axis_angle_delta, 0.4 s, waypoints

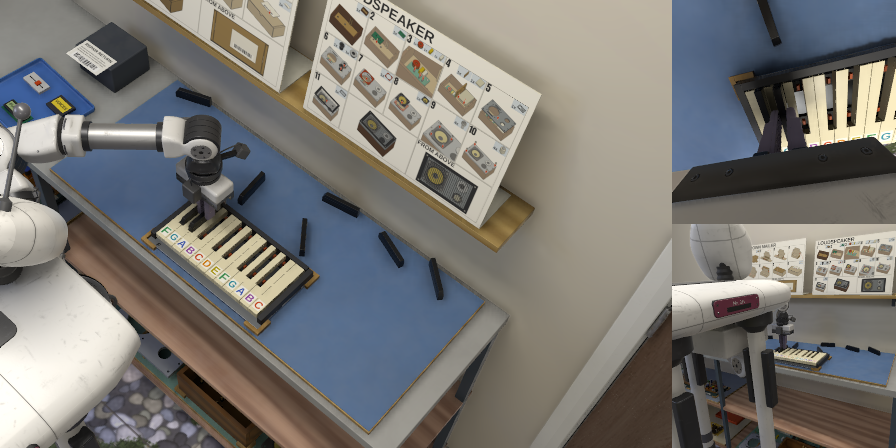R 612 76 64, 0 2 -100, 0 -100 -2, 9. Base. Camera -78 -715 1480, 48 33 -81, 65 -76 7

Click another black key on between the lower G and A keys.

position: 0.0 0.0 -1.3; rotation: -0.99 0.12 0.10 0.1; gripper: 0.0
base: 0.0 0.0 0.0
